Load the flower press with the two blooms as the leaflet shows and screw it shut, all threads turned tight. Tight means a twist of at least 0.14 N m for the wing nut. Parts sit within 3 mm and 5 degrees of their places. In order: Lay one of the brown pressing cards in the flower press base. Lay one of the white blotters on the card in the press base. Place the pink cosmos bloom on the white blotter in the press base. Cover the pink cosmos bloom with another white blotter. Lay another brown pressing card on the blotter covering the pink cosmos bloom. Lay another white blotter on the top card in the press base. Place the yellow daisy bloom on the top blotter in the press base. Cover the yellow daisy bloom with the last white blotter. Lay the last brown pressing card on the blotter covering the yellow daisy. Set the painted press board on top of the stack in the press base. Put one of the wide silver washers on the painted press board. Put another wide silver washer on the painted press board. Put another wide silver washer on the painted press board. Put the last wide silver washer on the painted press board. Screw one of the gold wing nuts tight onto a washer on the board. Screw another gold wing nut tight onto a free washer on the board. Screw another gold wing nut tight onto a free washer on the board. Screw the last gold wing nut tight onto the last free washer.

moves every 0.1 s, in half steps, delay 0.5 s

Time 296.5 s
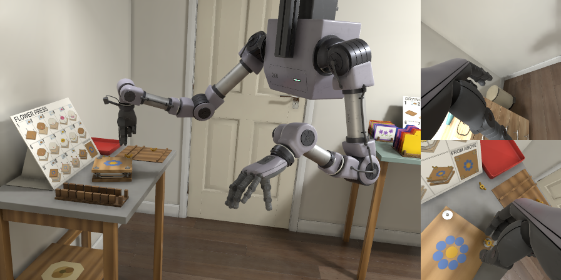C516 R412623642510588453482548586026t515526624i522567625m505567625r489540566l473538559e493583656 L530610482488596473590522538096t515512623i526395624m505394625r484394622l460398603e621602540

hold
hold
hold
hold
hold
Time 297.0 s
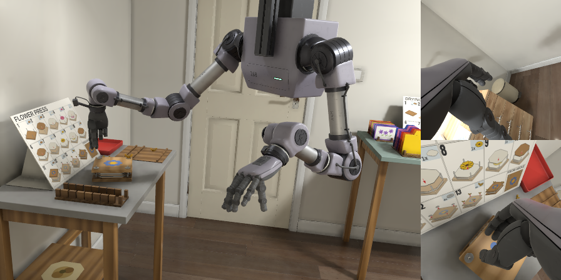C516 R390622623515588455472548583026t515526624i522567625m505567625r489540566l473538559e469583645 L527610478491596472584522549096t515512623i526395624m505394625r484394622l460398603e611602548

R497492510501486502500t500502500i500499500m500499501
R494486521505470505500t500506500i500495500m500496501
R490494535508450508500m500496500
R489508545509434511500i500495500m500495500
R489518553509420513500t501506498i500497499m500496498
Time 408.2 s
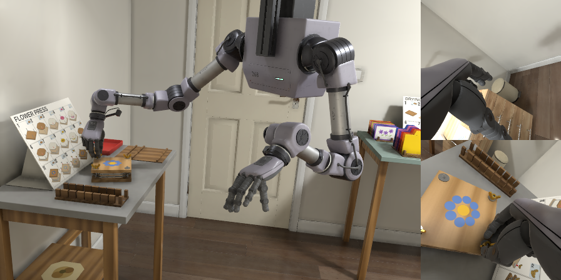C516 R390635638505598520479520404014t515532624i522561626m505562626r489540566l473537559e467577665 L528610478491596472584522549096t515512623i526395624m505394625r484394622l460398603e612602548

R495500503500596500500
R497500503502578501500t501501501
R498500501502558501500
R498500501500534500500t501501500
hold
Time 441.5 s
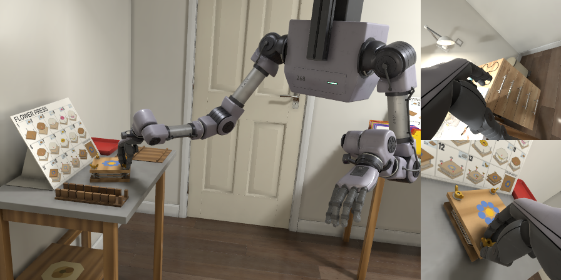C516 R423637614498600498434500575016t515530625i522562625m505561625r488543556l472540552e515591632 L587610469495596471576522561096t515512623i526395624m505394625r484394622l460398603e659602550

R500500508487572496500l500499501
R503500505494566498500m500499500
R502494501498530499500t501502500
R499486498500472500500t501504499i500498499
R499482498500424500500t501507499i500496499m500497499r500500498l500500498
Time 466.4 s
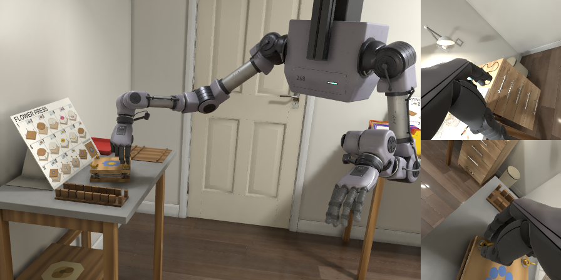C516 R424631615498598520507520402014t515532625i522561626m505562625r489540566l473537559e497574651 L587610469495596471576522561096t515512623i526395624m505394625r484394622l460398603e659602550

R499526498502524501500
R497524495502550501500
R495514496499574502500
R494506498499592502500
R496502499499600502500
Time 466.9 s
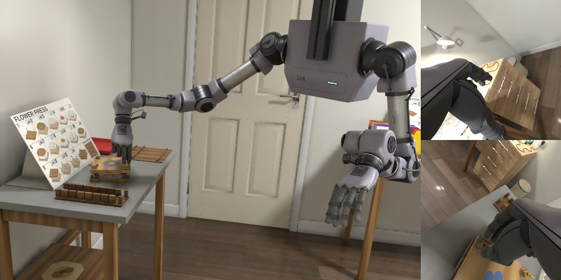C516 R424631614497598519518519404014t515532625i522561626m505562625r489540566l473537559e496573648 L587610469495596471576522561096t515512623i526395624m505394625r484394622l460398603e659602550

R496500499499604502500m500499500
R494502500499604502500
R494502500500610500500m500498500
R494502500500610500500t501501499
R495500503499612502500t501502499
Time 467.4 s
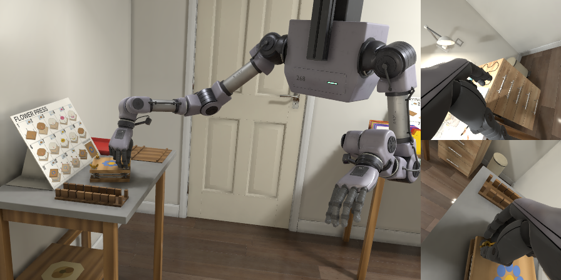C516 R424635614504598520478521405015t515532625i522561626m505562625r489540566l473537559e501578654 L587610469495596471576522561096t515512623i526395624m505394625r484394622l460398603e659602550

R497500503499614502500
R497502503500616500500t501503499
R497500503500614500500
R497500503500614500500
R499500504500614500500t502503500m500499500
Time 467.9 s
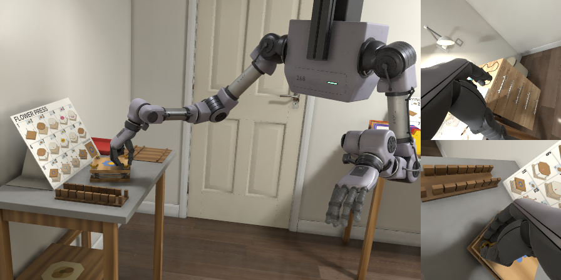C516 R422635613519598507407520470016t514531625i522561626m505562625r489540566l473537559e509585653 L587610469495596471576522561096t515512623i526395624m505394625r484394622l460398603e659602550

R501500504501616498500
R501498504502614499500t502504500
R501498502502602499500m500501500
R501498502501578498500
R499490502501516498500t503503500
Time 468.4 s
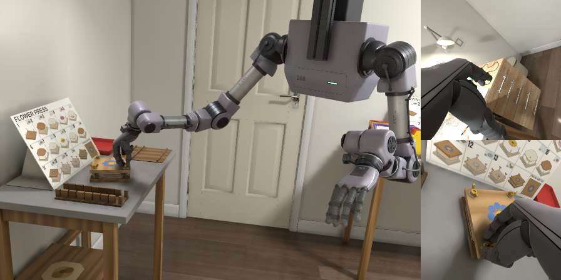C516 R422636614515598487425520563015t514531624i522561626m505561625r489540566l473537559e509587638 L587610469495596471576522561096t515512623i526395624m505394625r484394622l460398603e659602550

R498480499501452498500
R499480498501412498500t502502499
R500484494501392498500t500499500
R500492494501386498500t498498500
R500498494500386500500
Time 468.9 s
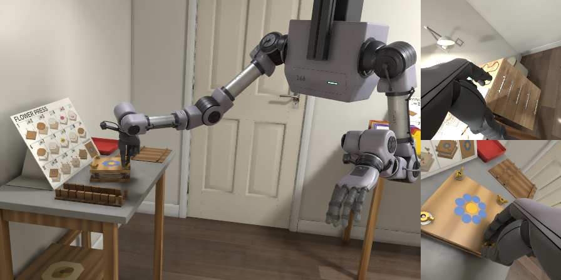C516 R421636615499598481498519598014t514533624i522561626m505561626r489540566l473537559e500579622 L587610469495596471576522561096t515512623i526395624m505394625r484394622l460398603e659602550

R500500494498388499500t499498500
R502500492499388498500
R504500495499388498500t500499500
R505500495498386499500
R505500497498388499500
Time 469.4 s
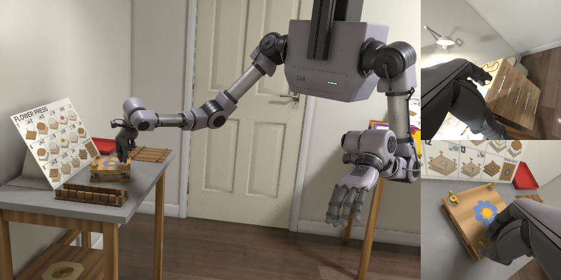C516 R421631614511598485446519582012t517534624i522561626m505562626r489540566l473537559e507586634 L587610469495596471576522561096t515512623i526395624m505394625r484394622l460398603e659602550

R505500497498390499500
R505500497499394498500
R506500500499394498500
R506498500497396497500
R505498504499396498500
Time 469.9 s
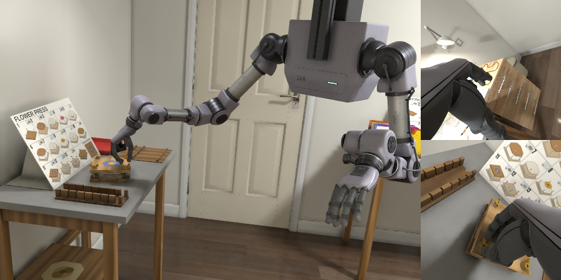C516 R422632613520598504403520488014t515532624i522561626m505562626r489540566l473537559e510585652 L587610469495596471576522561096t515512623i526395624m505394625r484394622l460398603e659602550

R503498503499396498500
R504500501499400498500
R502500499499434498500
R502500499
hold
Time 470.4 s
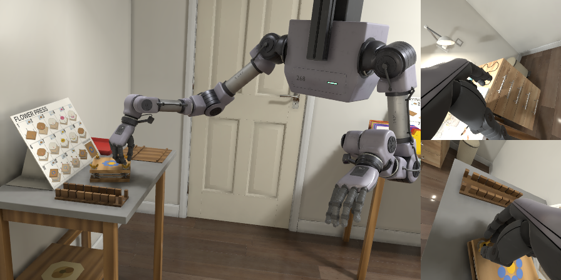C516 R424632614508598519455521413014t515532624i522561626m505562626r489540566l473537559e503578657 L587610469495596471576522561096t515512623i526395624m505394625r484394622l460398603e659602550

R501500502500500500500
hold
hold
R500514500500510500500
R500526500501524498500
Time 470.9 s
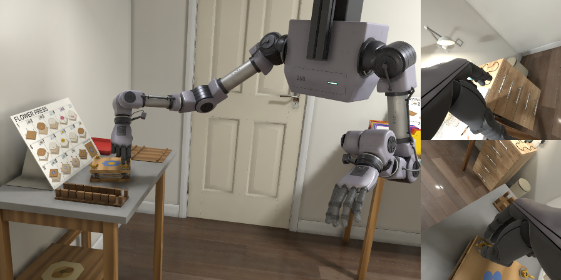C516 R424631614496598520517520404014t515532624i522561626m505562626r489540566l473537559e496573647 L587610469495596471576522561096t515512623i526395624m505394625r484394622l460398603e659602550

R500524500501550498500
R497512497502574501500
R496504499501590502500
R496502499499600502500
R494502500499604502500m500499500
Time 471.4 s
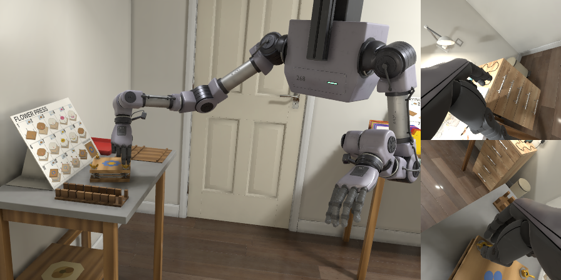C516 R424632614496598520515520403014t515532624i522561626m505562626r489540566l473537559e496574648 L587610469495596471576522561096t515512623i526395624m505394625r484394622l460398603e659602550

R494502500499604502500t500501500
R494502500500608500500
R495502503500612500500
R495500503500614500500m500498499
R495500503501614502500
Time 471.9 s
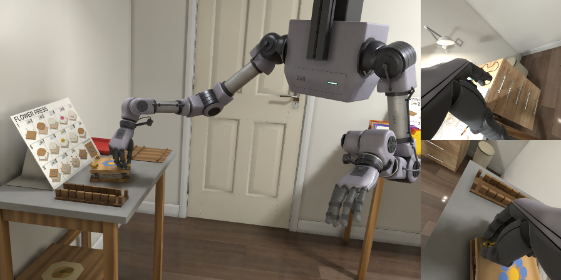C516 R424635614510598518453521414015t515532624i522561626m505562626r489540566l473537559e504579656 L587610469495596471576522561096t515512623i526395624m505394625r484394622l460398603e659602550

R496502505502612501500
R496500505502614501500
R498500506502616501500
R500500506502614501500t501502500
R500500506500614500500t502503499
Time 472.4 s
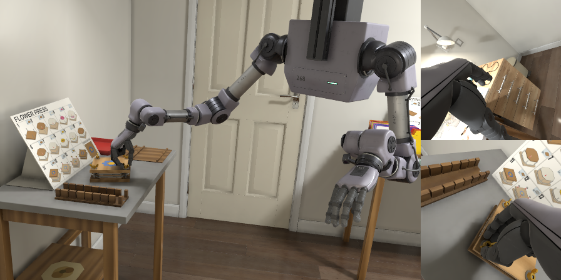C516 R423636613521598502403521490015t515532625i522561626m505562626r489540566l473537559e510586651 L587610469495596471576522561096t515512623i526395624m505394625r484394622l460398603e659602550

R501500504501610498500
R503500503501602498500
R501496502502578499500
R500490500502514499500
R497482497501452498500
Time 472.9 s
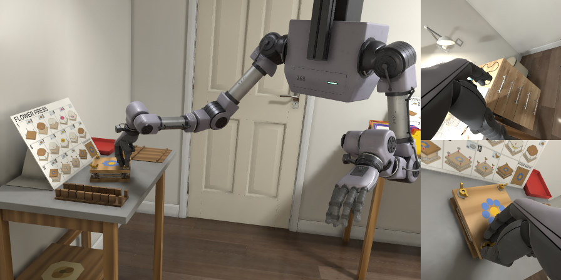C516 R422636614512598484440520578015t514531625i522561626m505561625r489540566l473537559e508587634 L587610469495596471576522561096t515512623i526395624m505394625r484394622l460398603e659602550

R499482498499412498500m500501501
R499484496498396499500t500499500m500501500
R500490494498388499500t499499500m500501500
R500496494500386500500t499499501
R500500494500386500500
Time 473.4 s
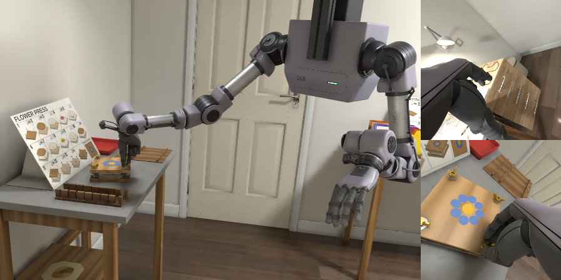C516 R421635615499598481502519598014t515532624i522561626m505561625r489540566l473537559e500579622 L587610469495596471576522561096t515512623i526395624m505394625r484394622l460398603e659602550

R502500494498390499500
R502500494498390499500
R504500495498388499500
R505500495499386498500
R505500497497392497500
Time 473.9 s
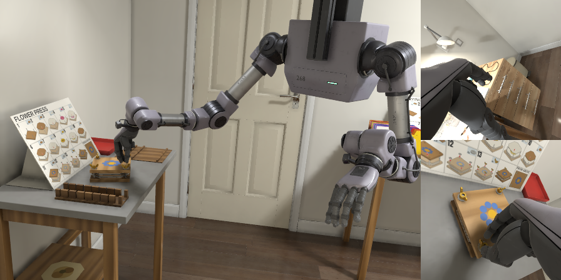C516 R422632614516598488424519562014t515533624i522561626m505561625r489540566l473537559e509587638 L587610469495596471576522561096t515512623i526395624m505394625r484394622l460398603e659602550

R504500499497394497500
R504498499496396499500
R506498500498398499500
R506500502499398498500
R503500503499398498500
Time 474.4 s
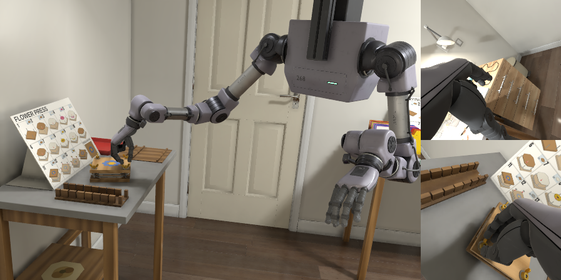C516 R423632613519598508407520470014t515533625i522561626m505561625r489540566l473537559e509584655 L587610469495596471576522561096t515512623i526395624m505394625r484394622l460398603e659602550

R503498503499400498500
R502498501498436499500
hold
hold
hold
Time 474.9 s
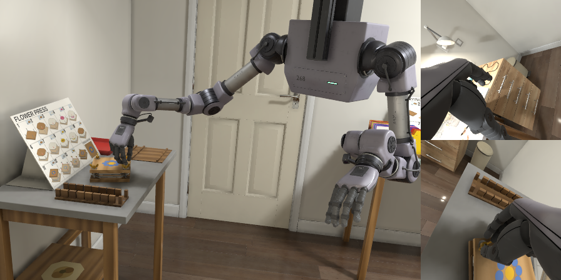C516 R424632614506598520468521408014t515533625i522561626m505561625r489540566l473537559e502577656 L587610469495596471576522561096t515512623i526395624m505394625r484394622l460398603e659602550

R500512500500508500500
R500524500500522500500
R500524500500546500500
R498514499502568501500
R496504499502584501500
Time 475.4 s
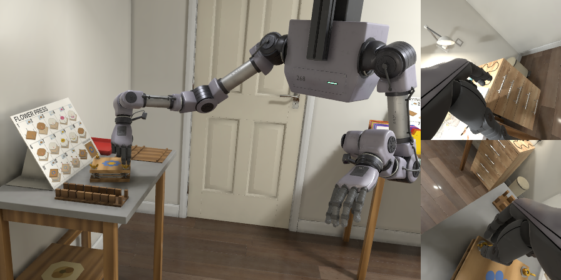C516 R424632614497598520514520403014t515533625i522561626m505561625r489540566l473537559e496574648 L587610469495596471576522561096t515512623i526395624m505394625r484394622l460398603e659602550

R496502499500590500500
R494502500499596502500t500500499
R494502500499596502500m500499500
R494502500499598502500
R496500501500598500500m500498500
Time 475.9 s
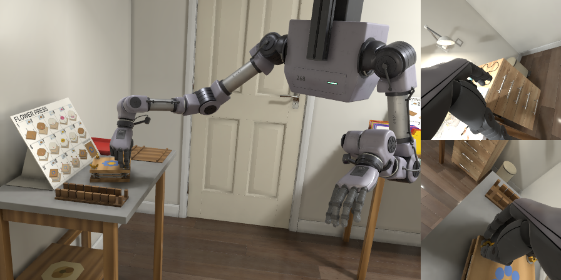C516 R424635614502598520491520402014t515532625i522561626m505562625r489540566l473537559e500577652 L587610469495596471576522561096t515512623i526395624m505394625r484394622l460398603e659602550

R495500503500592500500
R495500503500582500500m500498500
R497502503502566501500
R499502502502552501500t501501501
R499500502502530501500
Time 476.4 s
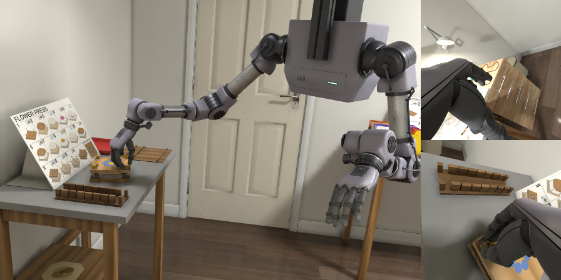C516 R423636614517598511418520447015t515532624i522561626m505562625r489540566l473537559e508583656 L587610469495596471576522561096t515512623i526395624m505394625r484394622l460398603e659602550

hold
R502500501500502500500t501502500
R502502501
Rt501502499
R500500500500496500500t501502499
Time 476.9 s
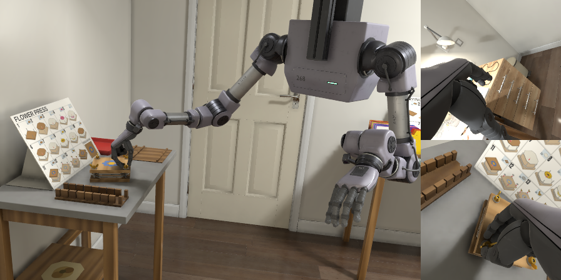C516 R422636614520598498403520510015t515531624i522561626m505561626r489540566l473537559e511587648 L587610469495596471576522561096t515512623i526395624m505394625r484394622l460398603e659602550

R502490499500476500500
R502482499500454500500i500501499m500499499
R501480496498438499500t500500499i500502500m500500499
R502484494498430499500t500498500
R504492493501412498500t499496500i500503500m500503500
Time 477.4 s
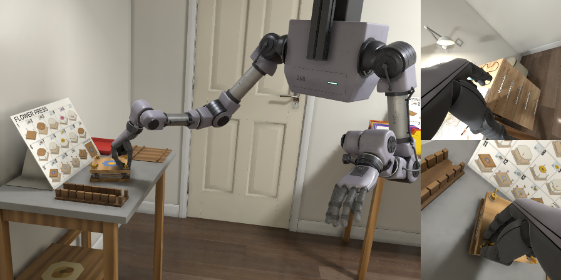C516 R422636614520598497403520515015t515532625i522561626m505562626r489540566l473537559e511587647 L587610469495596471576522561096t515512623i526395624m505394625r484394622l460398603e659602550

R506498493501394498500
R505498495499386498500t500496501i500503500m500504501
R509498498501386498500t500498500
R511500499501382498500t500497500i500503500m500503500
R513500499502382499500t500499500i500501500m500501500
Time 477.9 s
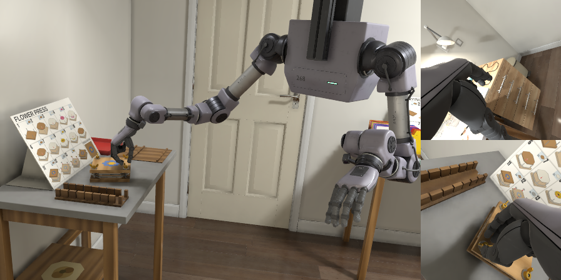C516 R423632613519598505405520475014t516533624i522563626m505561625r489540566l473537559e509584654 L587610469495596471576522561096t515512623i526395624m505394625r484394622l460398603e659602550

R512500503504384499500t500497500i500503500m500503500
R513500506506382500500t500499500i500501500m500502500
R512502510508380502500t500497500i500503500m500503500
R511502511509380505500m500502500
R508504517510382507500
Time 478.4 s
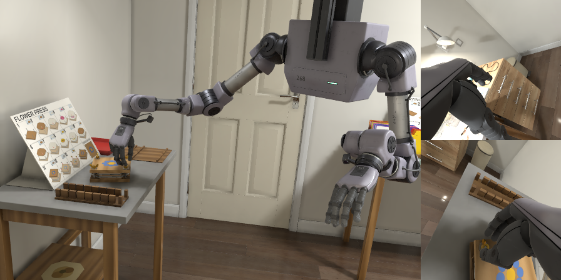C516 R425632613507597521470522407023t515528624i522566625m505566626r489540566l473537559e502577654 L587610469495596471576522561096t515512623i526395624m505394625r484394622l460398603e659602550

R503504518510384509500
R497504518508394515500
R496504515507406519500
R496506513504428522500
R497506510502446521500
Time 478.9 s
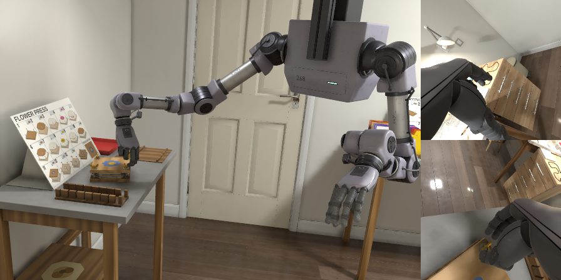C516 R426632615481596520564528428029t515525624i522569625m505569625r489540566l473537559e495573639 L587610469495596471576522561096t515512623i526395624m505394625r484394622l460398603e659602550

R498512506500470515500
R499520502
R498524499
R500522500
R500516500
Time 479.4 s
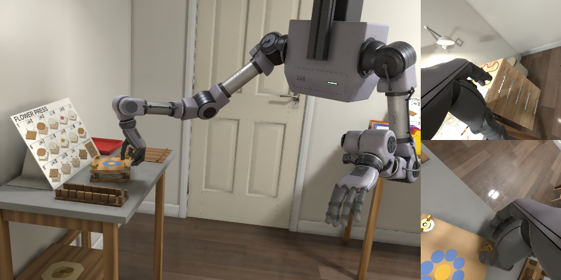C516 R425633618458591498591542503031t515524624i523570625m505570625r489540566l473537559e499578637 L587610469495596471576522561096t515512623i526395624m505394625r484394622l460398603e659602550

R500510500
hold
hold
hold
R502500501t500504500i500497500m500497500
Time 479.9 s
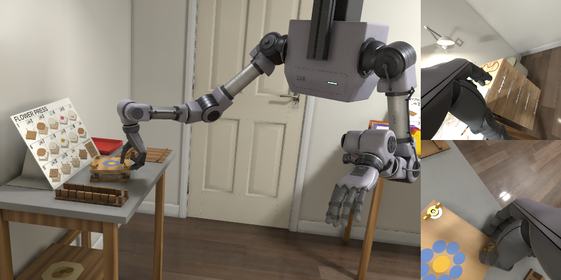C516 R425638618453588492587548515031t515524624i523570625m505570625r489540566l473537559e502581639 L587610469495596471576522561096t515512623i526395624m505394625r484394622l460398603e659602550

R504500501t501507499m500497499r500500499
Rt501517496i499493498m500493497r500500497l500500498
Rt503527491i499489496m500489495
Rt503530489i499487496m500488495r500500497l500500497
Rt503528489i499487496m500487495r500500497
Rt502525491m500486495r500500497l500500498
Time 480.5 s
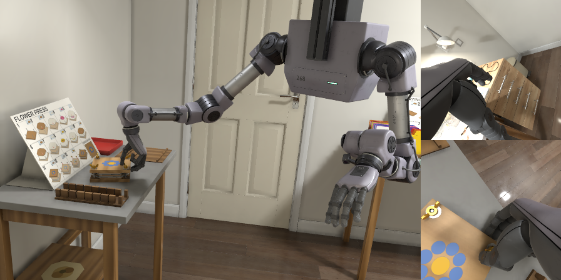C516 R425639618453588492587548515030t515524625i522569625m505568625r489540566l473537559e502581638 L587610469495596471576522561096t515512623i526395624m505394625r484394622l460398603e659602550

Rr500500497l500500498
Rr500500497l500500498
Rl500500498
Rr500501497l500501498
Rl500501498
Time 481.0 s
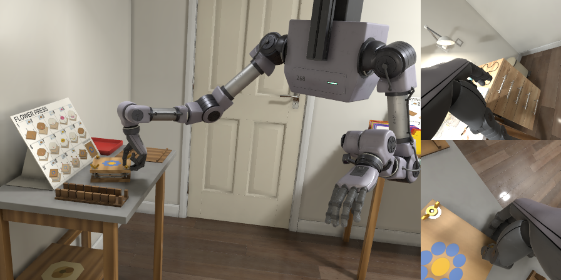C516 R425639618454588492587547515017t515532623i522564624m505565624r489540562l473537556e502581639 L587610469495596471576522561096t515512623i526395624m505394625r484394622l460398603e659602550

Rr500501498l500501498
Rm500486494r500501499
Rr500501499l500501499
Rr500501499
Rl500501499
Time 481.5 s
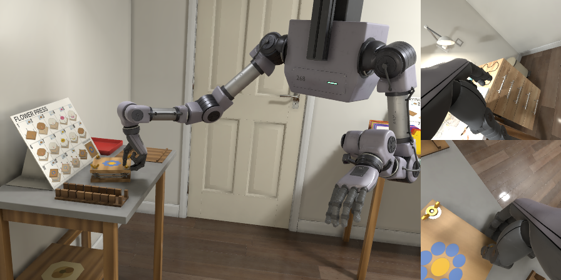C516 R425639618454588492587547515017t515532623i522563624m505565624r488541558l473538553e502581638 L587610469495596471576522561096t515512623i526395624m505394625r484394622l460398603e659602550

Rl500501499
hold
Ri499489497
hold
hold
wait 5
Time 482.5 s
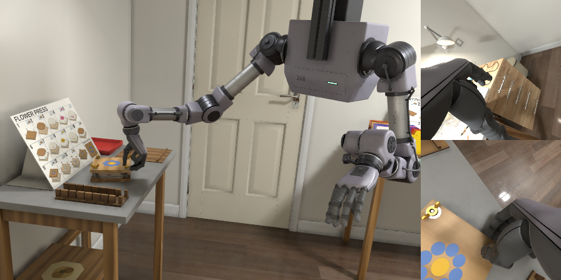C516 R425639618454588492587547515017t515532623i522563624m505565624r488543556l472540551e502581638 L587610469495596471576522561096t515512623i526395624m505394625r484394622l460398603e659602550

hold
Rt501524491
hold
hold
hold
Rt502524491
hold
hold
hold
hold
hold
hold
hold
hold
Rm500485494
Rm500485493
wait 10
Rt501519493i499491497m500488494
Rt500507498i500497499m500495498
Rt500499500i500501500m500501500
hold
Ri500501500m500502500
Rt500500499i500501500
Rt500498500i500503500m500503500
Rt500497500i500503500
Rm500501500
R498490499t500497500m500501500r500499503l500499502
R498478499t500497501i500501501m500501501r500499505l500499504
R496468499i500501501m500502501r500499506l500499505
R498468499i500501501r500499506l500499505
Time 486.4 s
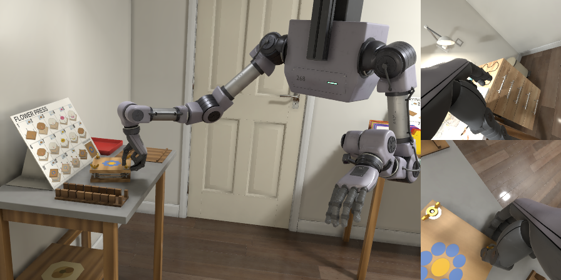C516 R425639618453588492587547515022t515529623i522566624m505566624r488543556l472540551e502581639 L587610469495596471576522561096t515512623i526395624m505394625r484394622l460398603e659602550

R500480500i500501500r500499505l500499504
Rr500499504l500499504
R500500500
hold
R500500500t500502500i500499500m500499500
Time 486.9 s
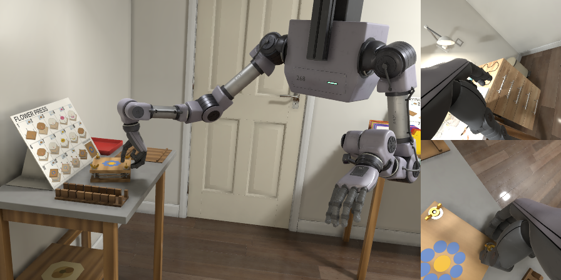C516 R425636618453588492587548515029t515525624i522569625m505569624r488542559l473539553e501581640 L587610469495596471576522561096t515512623i526395624m505394625r484394622l460398603e659602550

R504510499m500499500
R506520500499500502500t501510498i500496499m500496499r500500499l500500499
R506526500t500501500i500498500m500498500r500500501l500499500
R502522499t501505499i500498500m500498500r500499500
R501516498t500496501i500501501m500501501r500500501l500500501
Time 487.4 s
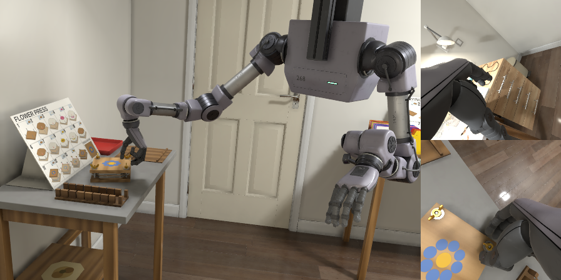C516 R424632618453588492587548515031t515524624i523570625m505570625r489540565l473538559e501580640 L587610469495596471576522561096t515512623i526395624m505394625r484394622l460398603e659602550

R501510498
hold
R499502502
Ri500499500
hold
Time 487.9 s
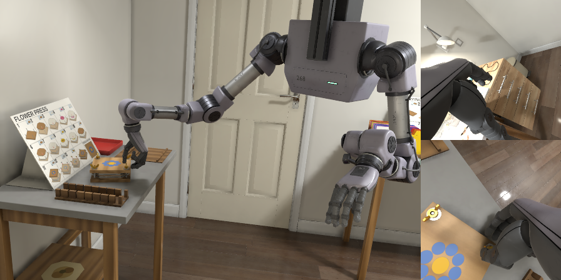C516 R425636618452588492586548515023t515529624i522567625m505567625r489540566l473537559e502582640 L587610469495596471576522561096t515512623i526395624m505394625r484394622l460398603e659602550

Rt500502500i500497500m500499500
Rt500501500i500498500
Rt500508498i500495499m500496499r500500499l500500499
Rt500501500i500498500m500499500r500499500
Rt500501500r500499500
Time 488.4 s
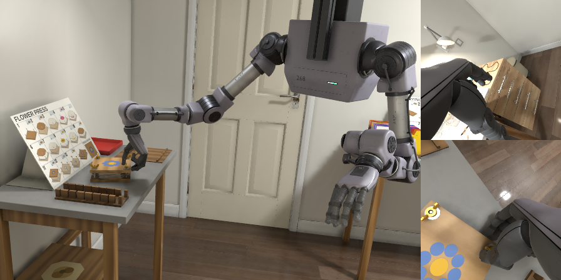C516 R425638618452588492586548515026t515526624i522568626m505568625r489540566l473538560e503582640 L587610469495596471576522561096t515512623i526395624m505394625r484394622l460398603e659602550

Rt501509498i500494499m500497499r500500499l500500499
Rt502518495i499491497m500493497r500500497l500500497
Rt502524491i499487495m500489495
Rt503528488i499485494m500489495r500500497
Rt503529488i499485494m500488495r500500497l500500498
Ri499485495r500500497l500500498
Rm500487495r500500497l500500498
Rr500501497l500501498
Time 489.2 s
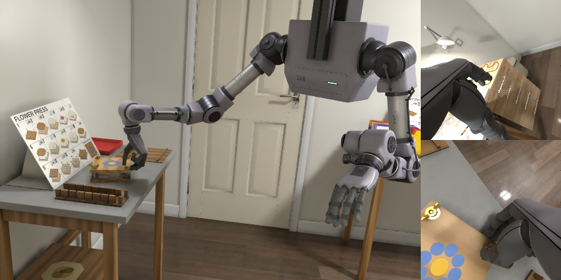C516 R425638618452588492586548515018t515530624i522563626m505564624r489540565l473538558e503582640 L587610469495596471576522561096t515512623i526395624m505394625r484394622l460398603e659602550

Rr500501497l500501498
Rl500501498
R500500500r500501498l500501498
hold
Rr500501499l500501499
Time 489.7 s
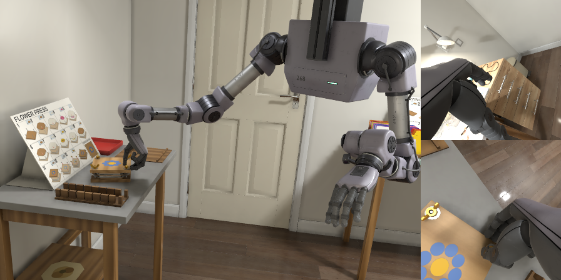C516 R425638618453588492587548515016t515531624i522562625m505563624r489540561l473538555e502582639 L587610469495596471576522561096t515512623i526395624m505394625r484394622l460398603e659602550

Rt504528488r500502499l500501499
hold
hold
hold
hold
hold
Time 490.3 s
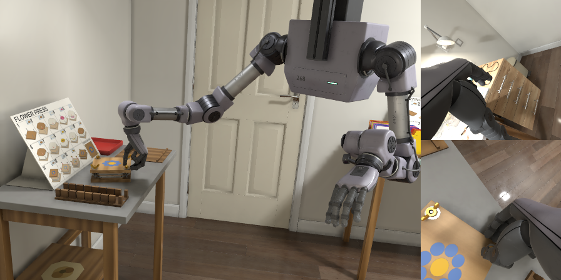C516 R426638618453588492587547515016t515531624i522562625m505563624r488542556l472540551e502582639 L587610469495596471576522561096t515512623i526395624m505394625r484394622l460398603e659602550

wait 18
Rt504528489
hold
hold
hold
hold
hold
hold
hold
hold
hold
hold
hold
hold
hold
hold
hold
Rt503523492i499488496m500490496
Rt501509498i500495499m500496499
Rt500499500i500501500m500501500
hold
Ri500501500
Rt500500499m500501500
Rt500498500i500502500m500503500
Ri500502500
